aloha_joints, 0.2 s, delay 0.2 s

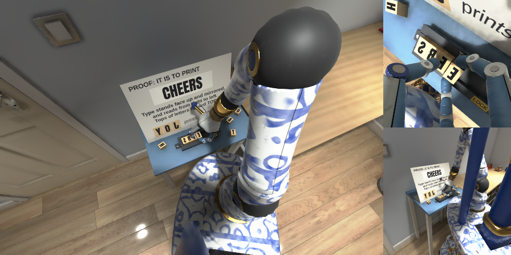R joints -29 19 -18 141 54 41 26, 298 168 847, -18 42 -89, 44 -78 -45, 30, tips 0 -21 145, 22 10 146, -21 11 146. Torso joints 489. Base. Head 7 63. Camera 3 158 1493, 45 5 -89, 11 -99 0
[-0.503, 0.323, -0.307, 2.459, 0.940, 0.717, 0.449, 0.21, 0.000, -0.021, 0.145, 0.022, 0.010, 0.146, -0.021, 0.011, 0.146, 0.489, 0.000, 0.000, 0.000, 0.115, 1.096]

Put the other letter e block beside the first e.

[-0.511, 0.350, -0.305, 2.435, 0.925, 0.730, 0.482, 0.11, 0.000, -0.021, 0.145, 0.017, 0.010, 0.145, -0.018, 0.010, 0.145, 0.489, 0.000, 0.000, 0.000, 0.113, 1.095]
